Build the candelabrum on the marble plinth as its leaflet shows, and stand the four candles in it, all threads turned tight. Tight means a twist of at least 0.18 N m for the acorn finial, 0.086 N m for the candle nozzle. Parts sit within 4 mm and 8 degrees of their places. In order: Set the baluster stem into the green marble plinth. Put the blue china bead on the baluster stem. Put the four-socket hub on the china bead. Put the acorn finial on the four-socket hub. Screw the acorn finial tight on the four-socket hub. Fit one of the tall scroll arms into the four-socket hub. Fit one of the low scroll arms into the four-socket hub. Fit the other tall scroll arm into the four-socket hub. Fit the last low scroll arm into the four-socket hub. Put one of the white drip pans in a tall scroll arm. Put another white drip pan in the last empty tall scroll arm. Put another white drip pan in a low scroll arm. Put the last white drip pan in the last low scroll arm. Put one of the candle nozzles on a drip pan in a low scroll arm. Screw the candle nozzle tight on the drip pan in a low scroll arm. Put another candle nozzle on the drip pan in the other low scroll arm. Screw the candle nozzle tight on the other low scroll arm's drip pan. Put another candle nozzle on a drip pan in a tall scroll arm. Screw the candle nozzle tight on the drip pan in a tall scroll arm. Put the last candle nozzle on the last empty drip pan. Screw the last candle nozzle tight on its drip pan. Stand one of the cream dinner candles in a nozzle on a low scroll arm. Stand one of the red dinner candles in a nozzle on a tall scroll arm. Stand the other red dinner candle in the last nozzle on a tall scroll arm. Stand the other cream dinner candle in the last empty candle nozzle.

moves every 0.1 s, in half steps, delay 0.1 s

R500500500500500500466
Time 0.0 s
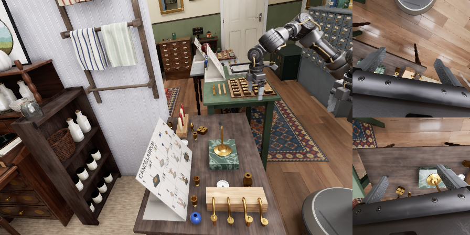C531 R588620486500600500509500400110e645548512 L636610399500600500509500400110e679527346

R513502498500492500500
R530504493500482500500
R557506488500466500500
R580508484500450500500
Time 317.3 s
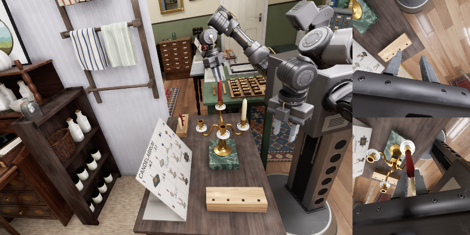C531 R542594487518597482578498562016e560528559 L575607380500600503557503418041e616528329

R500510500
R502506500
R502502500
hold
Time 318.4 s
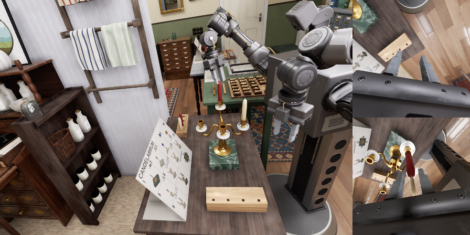C531 R542596487517597482578498562033e559529559 L575607380500600503557503418041e616528329

hold
R500496500
R497480504
R493460507
R488436512
R483426517502500500508e541456477
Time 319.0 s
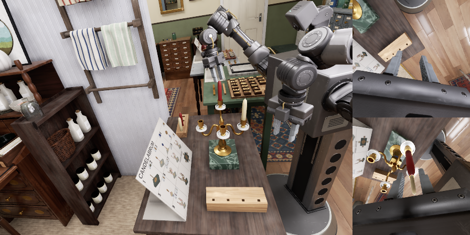C531 R542593487518597482578498562033e560527559 L575607380500600503557503418041e616528329

R469446527506502503500
R453482536509504506500
R437538545515508507500
R426578549517510509500
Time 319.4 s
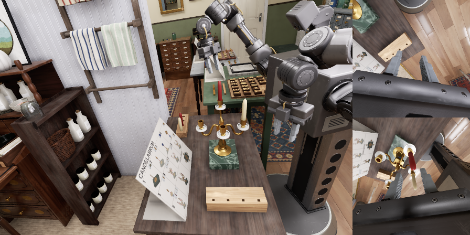C531 R537581491516597484579497562041e566520554 L575607380500600503557503418041e616528329

R421602552519510510500
R421604552518510512500e454532494
R423602553518510512500
R423602551520510514500
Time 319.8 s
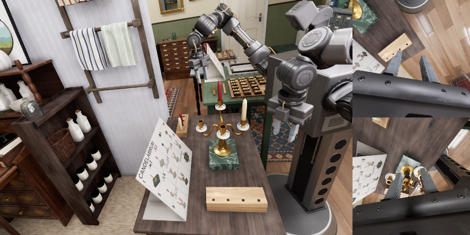C531 R522596501510599494583495556041e558526553 L575607380500600503557503418041e616528328

R423602551518510513500
R421604551518510513500
R421604552518510513500
R421602551518510513500e449552476
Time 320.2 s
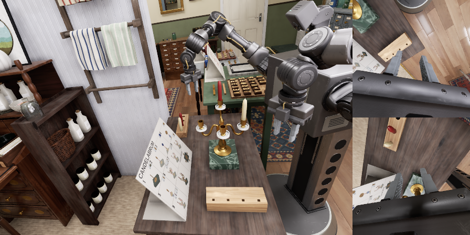C531 R505619513501600507587495549041e548535550 L575607380500600503557503418041e616528328

R424600549517510515500e448566484
R426596547516510515500e449574489
R437590543512508512500
R451576536510506510500e466562496
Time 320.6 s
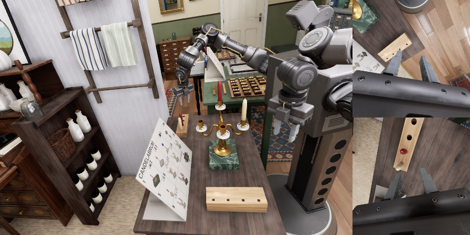C531 R490639523493598519590498542041e537547547 L575607380500600503557503418041e616528328

R471560523e475556505
R488544512
R497524506
R500510502
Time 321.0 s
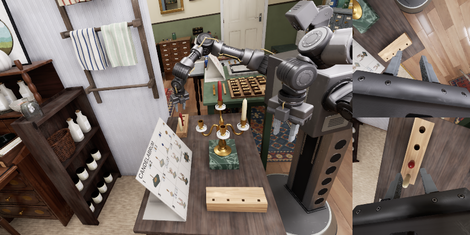C531 R483651528490597524592499540041e532558547 L575607380500600503557503418041e616528328

hold
hold
R500512502
R499526504500502502500
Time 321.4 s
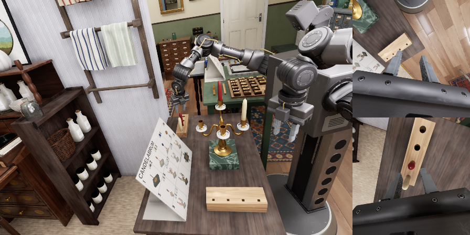C531 R483653528490597524592500540041e532559547 L575607380500600503557503418041e616528328

R497538508
R496544509e492534511
R494548513e489546514
R495550513
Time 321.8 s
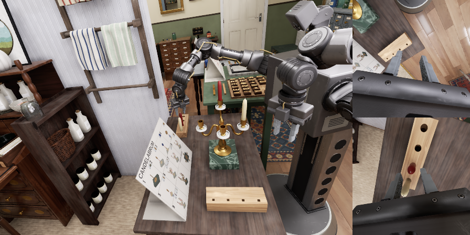C531 R482661530489596524592500539041e530564548 L575607380500600503557503418041e616528328

R496546511
R496538509500500500468
R497522506
hold
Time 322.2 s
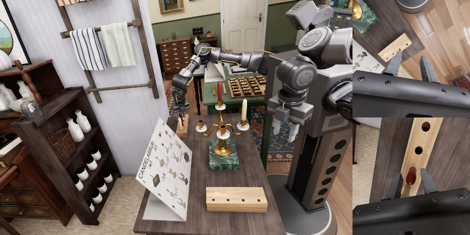C531 R481670532490597524592500539033e528571550 L575607380500600503557503418041e616528328

hold
hold
hold
R500496500
R500480500
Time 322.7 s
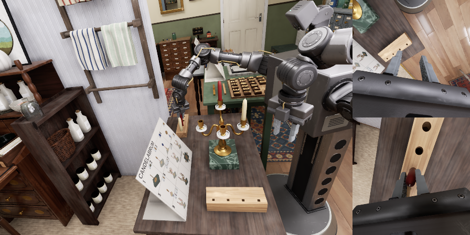C531 R481670532489597524592500539019e528572550 L575607380500600503557503418041e616528328

R502462498
R502446498
R502438498
R500436498500498500500
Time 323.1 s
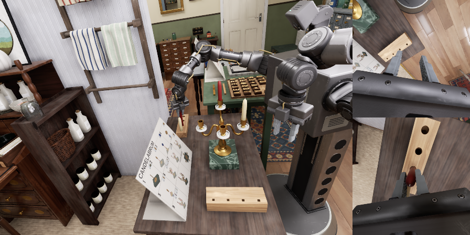C531 R481662532489597524592501539019e530568550 L575607380500600503557503418041e616528328

R505436495500496500500
R516440481498488498500
R530442461497480495500e517454495
R547442435497468493500
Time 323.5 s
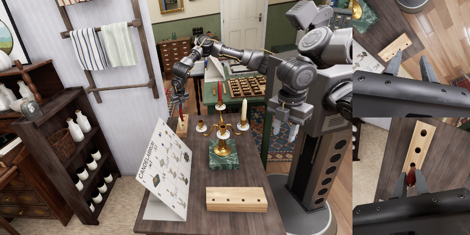C531 R483650530489597522590500544019e532561552 L575607380500600503557503418041e616528328

R560438416497458493500
R571436401497450493500
R574436400495448493500e523442474
R572436397495446493500e530428461
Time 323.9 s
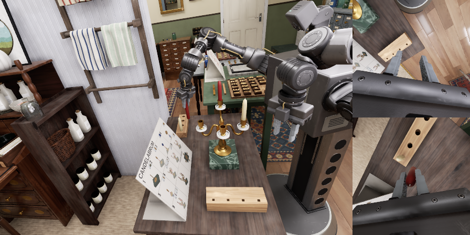C531 R493639516487597518576498565019e536551549 L575607380500600503557503418041e616528329

R570436399495448493500e531430455
R566436394497446495500e528440450
R563436392497446495500e526450450
R557436389496446497500e525452444
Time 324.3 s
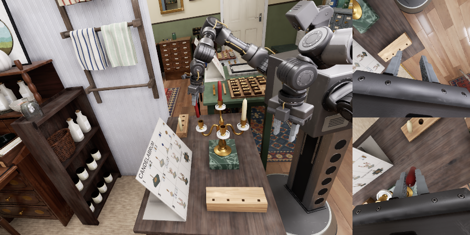C531 R509625493485598510543498590019e542538541 L575607380500600503557503418041e616528329

R553436388496448497500e525454440
R548434385496446499500e529458434
R544436384498448502500e529462430
R538434381498448502500e532464427
